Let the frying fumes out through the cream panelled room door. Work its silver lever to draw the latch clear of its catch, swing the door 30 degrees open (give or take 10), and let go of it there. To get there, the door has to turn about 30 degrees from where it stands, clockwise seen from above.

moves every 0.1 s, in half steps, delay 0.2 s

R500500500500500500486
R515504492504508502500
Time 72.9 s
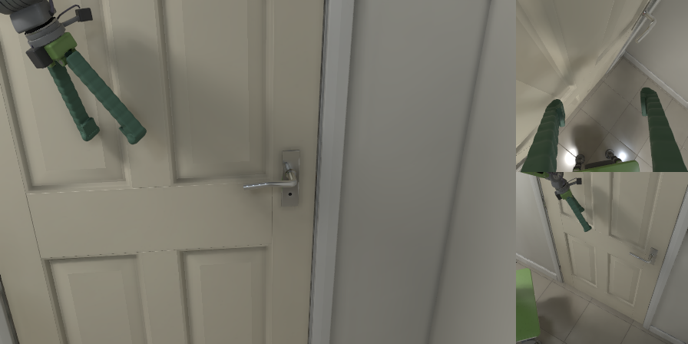C526 R426600498537592516577480440140e359472411

R536508482509520505460
R566512476513532511500
R592514477518542514460
R611514483520548514460
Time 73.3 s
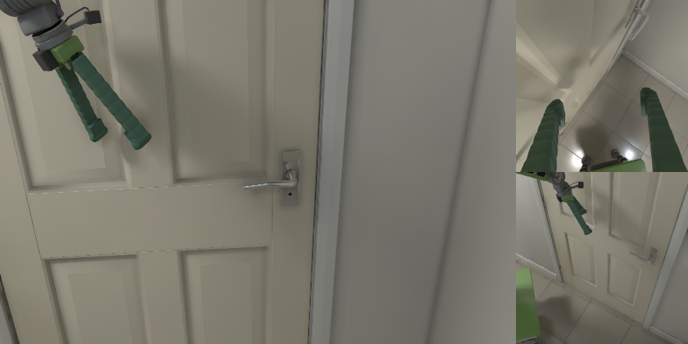C526 R431601495536592516571484431137e361472411

R620514490520548514460
R623514500517544512460
R626516510515540510460
R625520518513536509460
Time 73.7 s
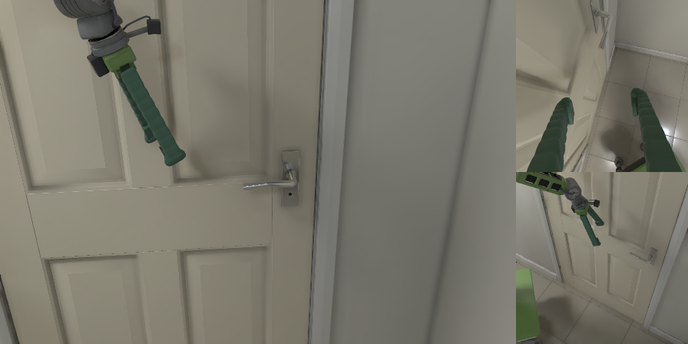C526 R456604493530594518544503410103e374478413

R622524524511530507460
R612532530511524505500
R600542531508518503500
R576546528506514499500
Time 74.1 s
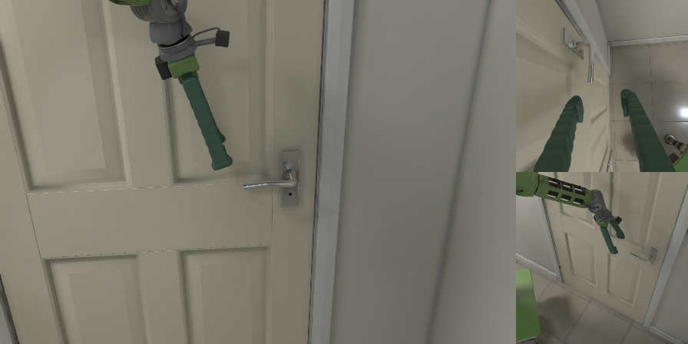C526 R482609497526595518519513403067e393492421

R547546521504508498500
R522532514
hold
R500502502502500498500
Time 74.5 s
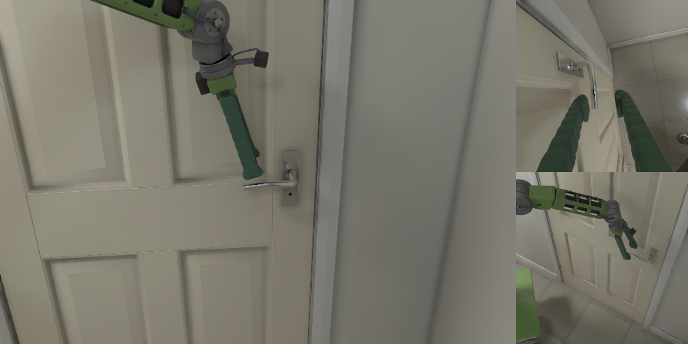C526 R496618502525595518510516402050e405509427

R498500500
R500500500500500500492
R503512512
R509534525500500498484
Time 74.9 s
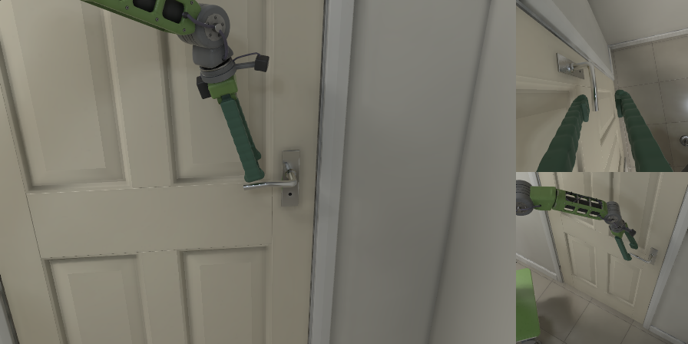C526 R497620503526595519510517402050e406510427

R514558535
R518570534500502500500
R517566526
R516554518502500498500
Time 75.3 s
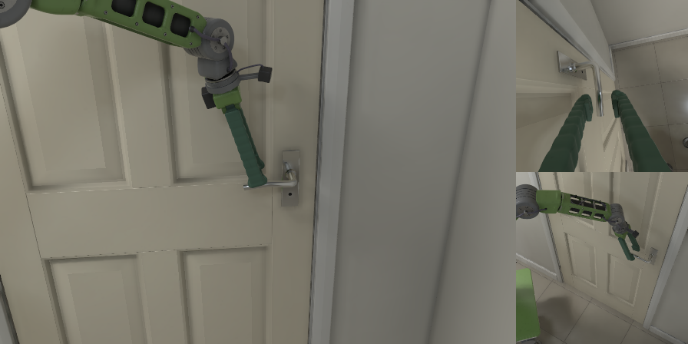C526 R498626507527595519510517402037e408517431

R511532509
R504512504
hold
R498500500502500500466
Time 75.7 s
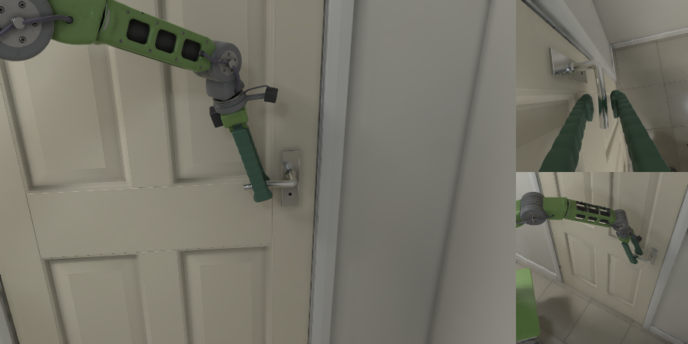C526 R502638512527595519509517402034e411529435

R500500500
R502500500500500500500
hold
R500500500
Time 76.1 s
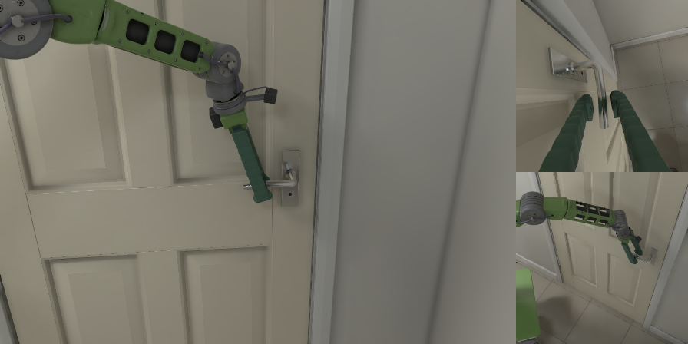C526 R501638512527594519509518402034e411528435

hold
hold
hold
hold
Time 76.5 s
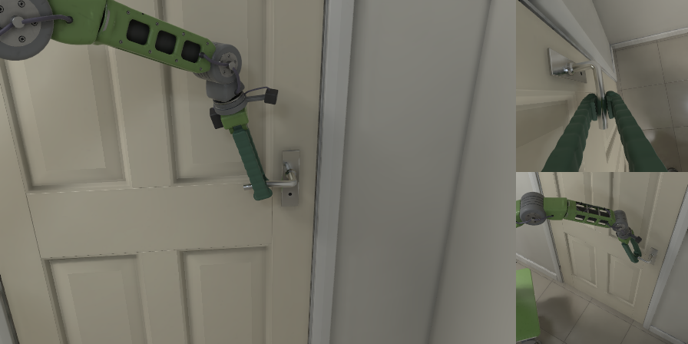C526 R502638511527594519509517402014e412529435

hold
hold
hold
R500506502499494488500
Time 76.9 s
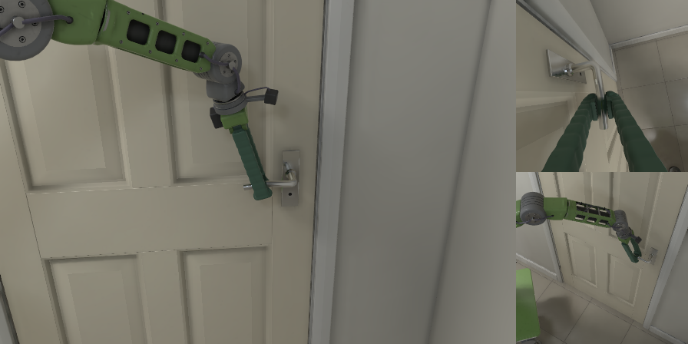C526 R502638511527594519507518402012e412529435

R504512502500494478500
R506516501501494470500
R508516501498494466500
R508512501499492472500
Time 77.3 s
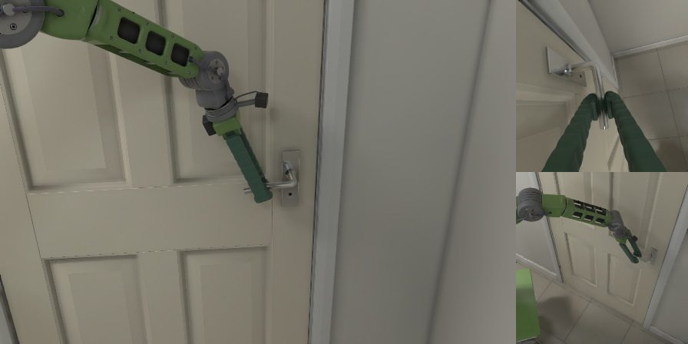C526 R502641511538591520507518402012e409525435

R506508501498490478500
R506506501498492480500
R506506501496492480500
R506506501496492482500
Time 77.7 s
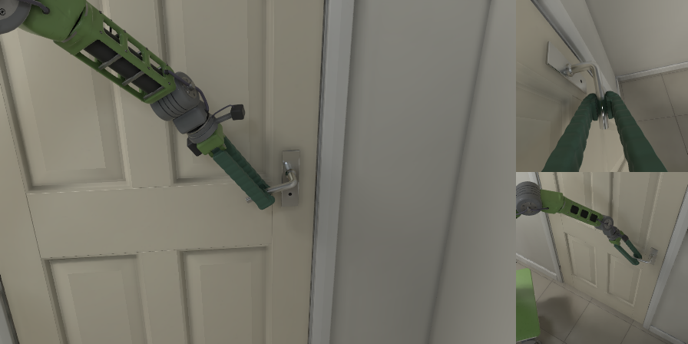C526 R504644512556580522511519402012e404520437

R506506501496492482500
R508508501496494480500
R508508501496494478500
R508508503496494478500
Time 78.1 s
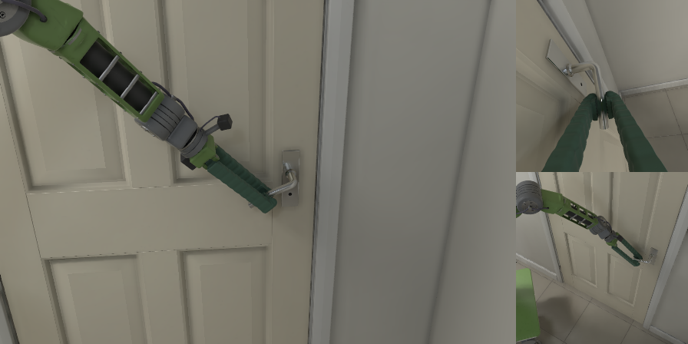C526 R505646512567571523514518403012e403522440

R508506501494494481500
R507504493494496487500
R504500479495498491500
R502500447493504495500
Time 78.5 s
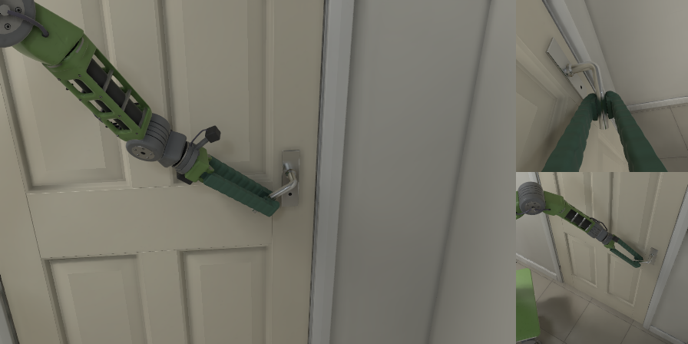C526 R507648512576561524516517403012e402526443

R499498418494510497500
R492496396494512501500
R487494389495514507500
R479492390494514517500
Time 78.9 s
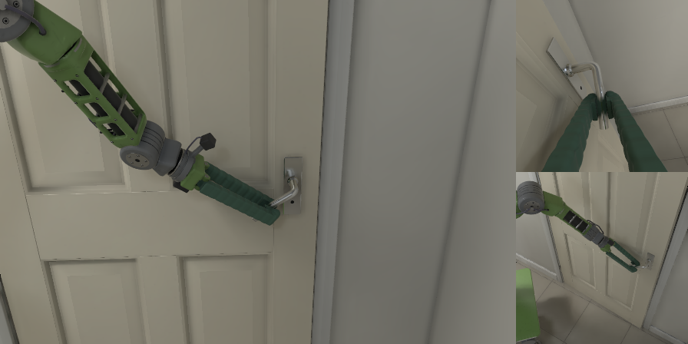C526 R507648500579559518510517402012e402524441

R474488392495514525500
R468486397497512530500
R467486403501512530500
R468486417503510528500
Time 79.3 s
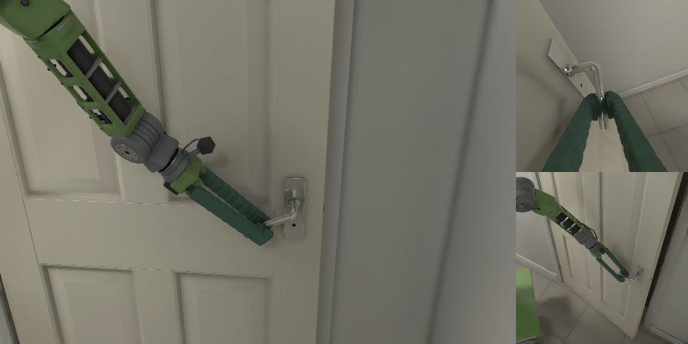C526 R502646476570571508493517402012e403511432

R472488429503508526500
R473488439502506522500
R473490441502504520500
R471488437504506520500
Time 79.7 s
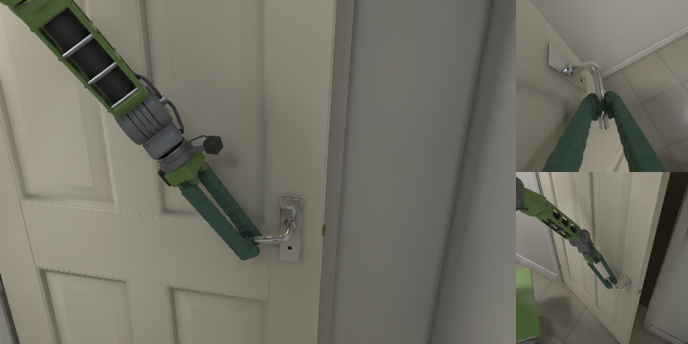C526 R495642458553585504478518404012e402499419

R466488429504508520500
R461490420504508518500
R457492418504510514500
R462496432503506510500
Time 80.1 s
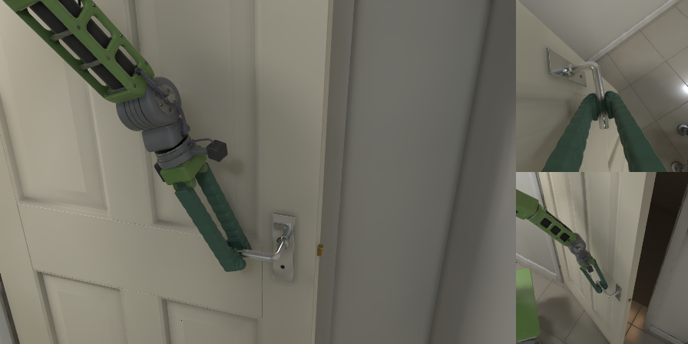C526 R489639444538592504465518408012e402492409

R473498453500502504500
R488498479498498502500
R496498496
hold
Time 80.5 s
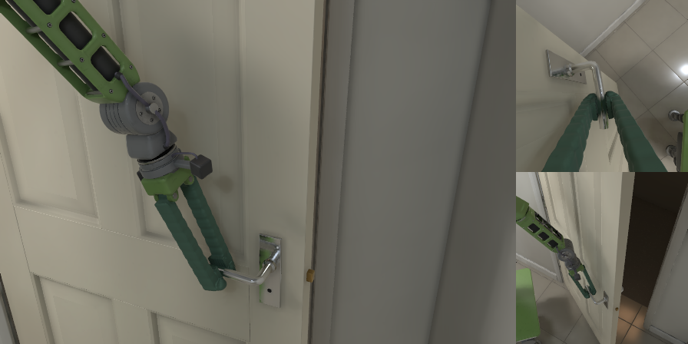C526 R483638431534594503457518412012e400486401

hold
R500498502500492500520
R498498500
hold
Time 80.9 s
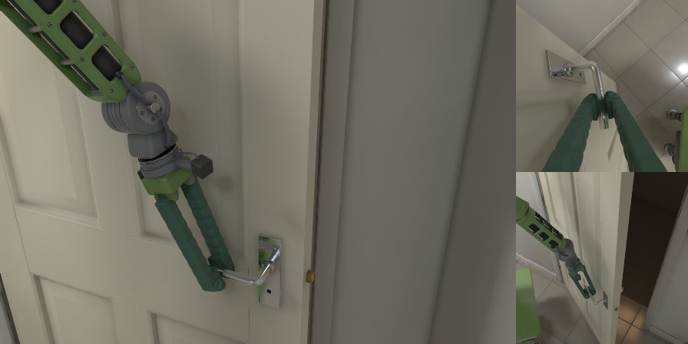C526 R482638431533595502456517412012e400486400

hold
hold
hold
R500502500500498500500
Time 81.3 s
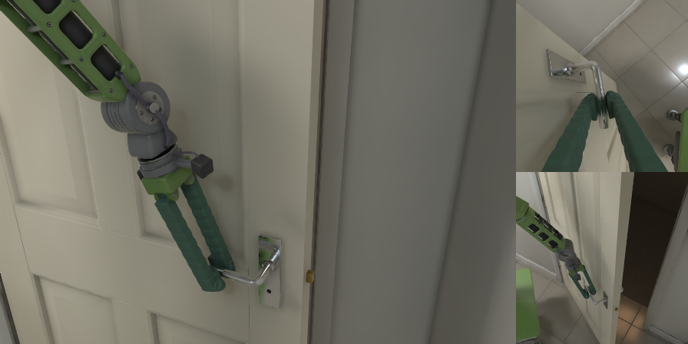C526 R482638431533594503458517411018e400486400

hold
R498496500500500500516
R492476499
R483454496500500500530
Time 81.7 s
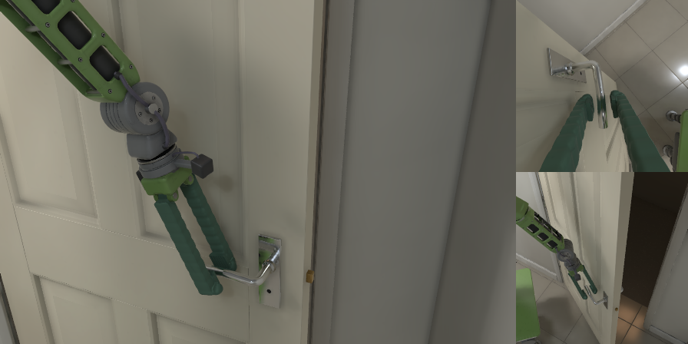C526 R482638431533594503459517411033e400486400

R473434491
R466424486500500500517
R465426480
R465434476
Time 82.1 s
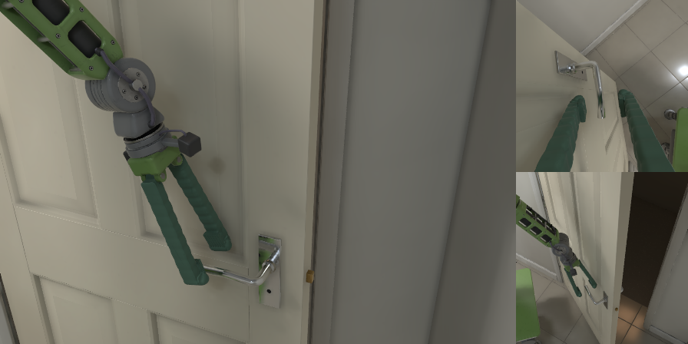C526 R478627429533594503459518411066e393480397

R471448475
R479464478
R488482487
hold
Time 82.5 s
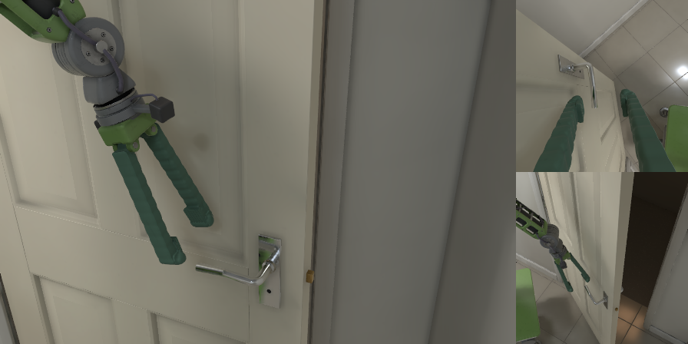C526 R471614424534594504459518411070e380472390

hold
hold
hold
hold
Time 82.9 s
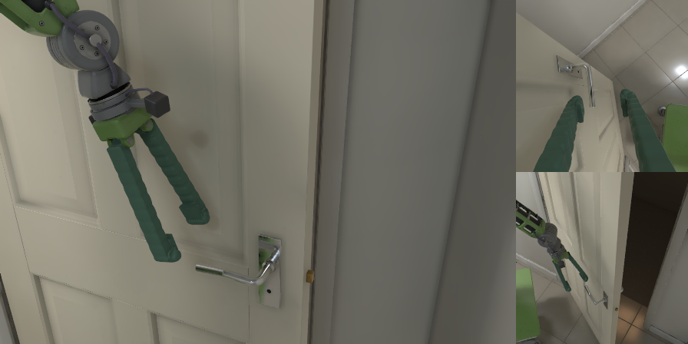C526 R470612423533594503459518411070e378470388

hold
hold
hold
hold
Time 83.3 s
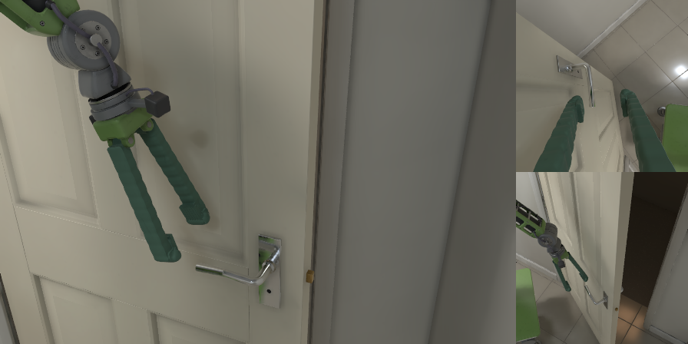C526 R470612423533594503459518411070e378470388

hold
hold
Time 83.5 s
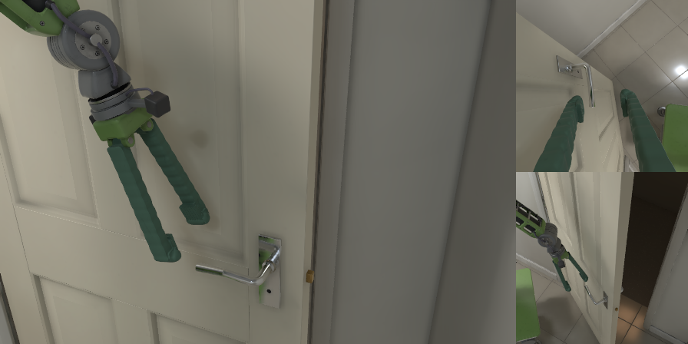C526 R470612423533594503459518411070e378470388

hold
hold
hold
hold
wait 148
done
